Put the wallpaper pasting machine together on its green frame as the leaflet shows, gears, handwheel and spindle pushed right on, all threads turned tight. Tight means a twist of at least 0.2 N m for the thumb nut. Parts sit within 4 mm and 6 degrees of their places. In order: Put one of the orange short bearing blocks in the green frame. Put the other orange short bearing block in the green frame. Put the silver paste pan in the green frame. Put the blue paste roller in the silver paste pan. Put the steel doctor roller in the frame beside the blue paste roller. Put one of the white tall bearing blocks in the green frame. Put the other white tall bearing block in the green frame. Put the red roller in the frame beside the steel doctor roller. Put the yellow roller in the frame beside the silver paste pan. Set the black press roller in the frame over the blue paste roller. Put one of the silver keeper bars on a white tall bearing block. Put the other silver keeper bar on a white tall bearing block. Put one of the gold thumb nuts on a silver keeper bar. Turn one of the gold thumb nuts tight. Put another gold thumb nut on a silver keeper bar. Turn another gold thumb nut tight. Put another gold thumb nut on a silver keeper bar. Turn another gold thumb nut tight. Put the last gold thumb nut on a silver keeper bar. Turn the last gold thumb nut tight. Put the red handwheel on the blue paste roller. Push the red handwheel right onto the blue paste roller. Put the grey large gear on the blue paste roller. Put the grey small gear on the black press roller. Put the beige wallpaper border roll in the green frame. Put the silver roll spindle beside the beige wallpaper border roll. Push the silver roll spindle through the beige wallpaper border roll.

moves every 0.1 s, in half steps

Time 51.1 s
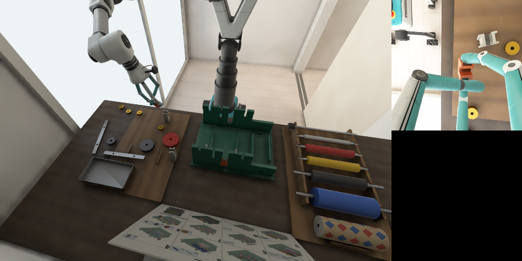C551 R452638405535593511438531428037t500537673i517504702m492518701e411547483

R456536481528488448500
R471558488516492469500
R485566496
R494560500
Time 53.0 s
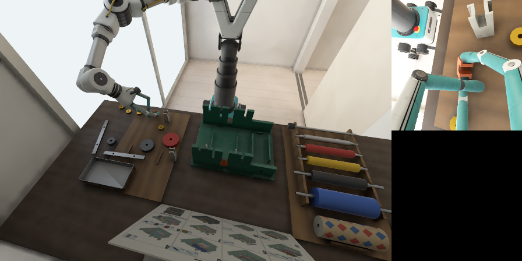C551 R447651403554580524453553430036t500537673i518502701m493517700e418563471

hold
hold
hold
hold
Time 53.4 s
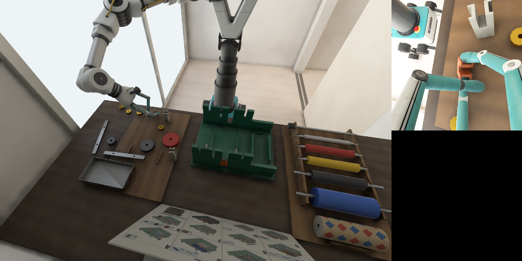C551 R447651403554580524453553430037t500537673i517503701m493517701e418562471

hold
R502498504i511506500m489506500
Ri510506499m490506499
Ri510505499m490506499
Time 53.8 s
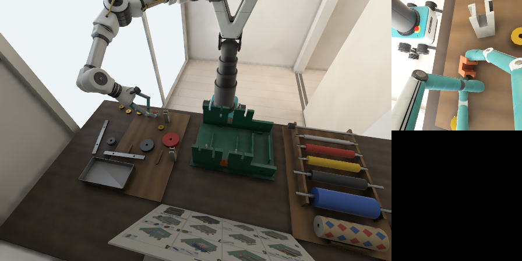C551 R446651404554580525453553430048t500537673i526508701m485522700e417562471

Ri506505499m491502500
Ri501502501m488500502
Ri499500501m486499503
Ri497499501m489499504
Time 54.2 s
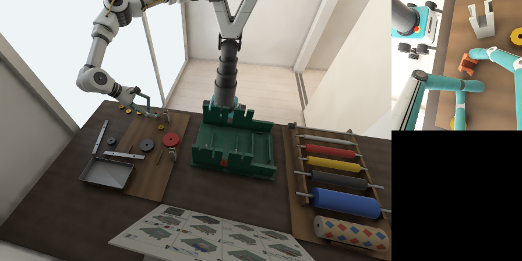C551 R447650403554580524453553430052t500537673i529510701m478519700e417562471

Ri498499500m493501503
Rm497503503
Rm500505502
Rm503507501
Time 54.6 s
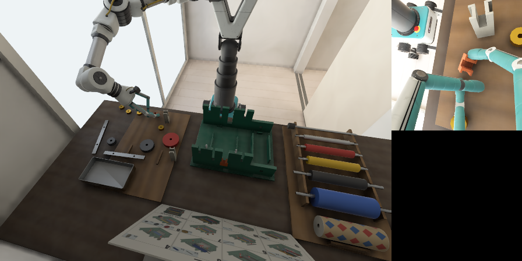C551 R446650403554581524452553430051t500537673i528510701m479519702e417562471

Ri498500499m504509499
Rm505511498
Ri497501499m506512497
Ri497501500m502509498
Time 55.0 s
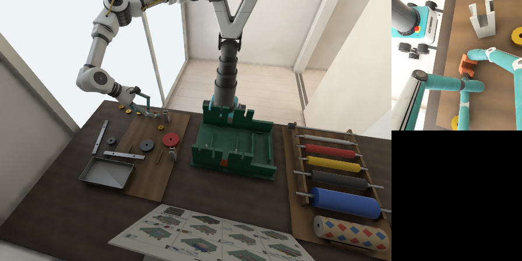C551 R446651404554580525453553430050t500537673i526510700m487526699e417562471

Ri497502501m496505500
Rm490499502
Ri499501501m485494504
Ri502499500m485492504
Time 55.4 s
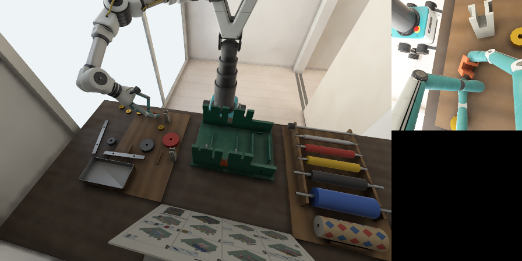C551 R447651403554580524453553430050t500537673i525511702m480520700e417562471

Ri502498500m486491504
Rm491496503
Rm498503502
Rm506511500
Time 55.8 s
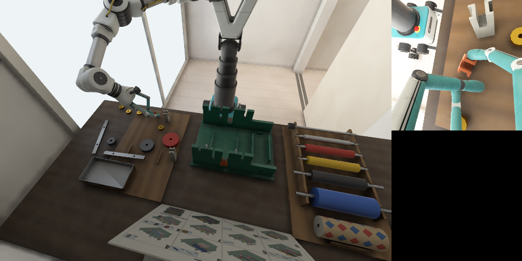C551 R446651403554580524453553430051t500537673i527509702m474514703e417562471

Rm508512498
Rm510511497
Ri500501499m508512496
Ri500502499m505511497
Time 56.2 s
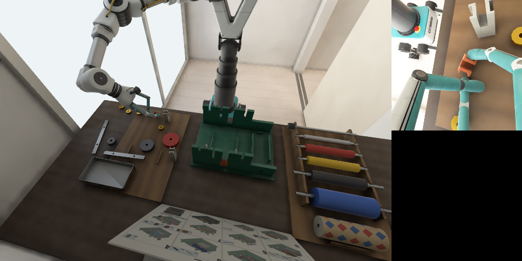C551 R446651404554580525453553430050t500537673i527509701m486524699e417562471

Ri499502499m499507500
Ri500501500m491500503
Ri500499500m487491504
Rm487491505
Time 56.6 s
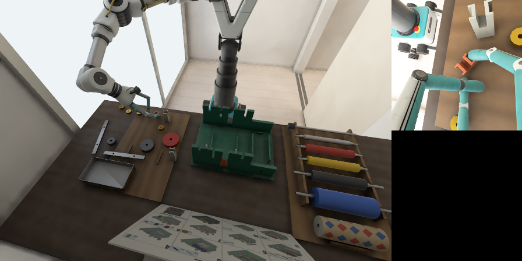C551 R446651403554580524453553430050t500537673i527510701m481521700e417562471

Rm488490504
Rm491494503
R504498501m494499502
R507492498m501508500
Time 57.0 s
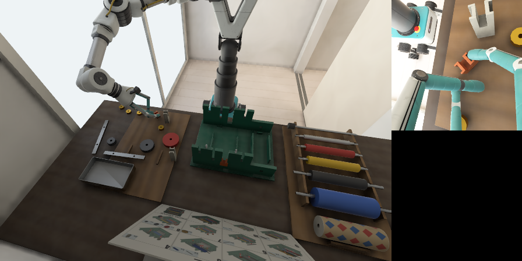C551 R446651403554580525453553430050t500537673i527510701m475513703e417562471

R511482493m506514498
R509464492m507513497
R507448495m509511496
R503440500i499502500m499496499
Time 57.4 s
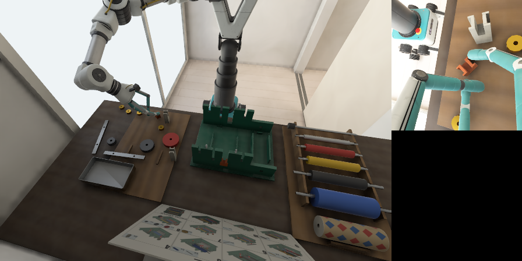C551 R447645402554580525453553430053t500537673i527510701m485529699e417561471

R503448503i498503499m494490500
R503464503i498503499m492488501
Ri499502499m495494500
Ri500502500m497497500
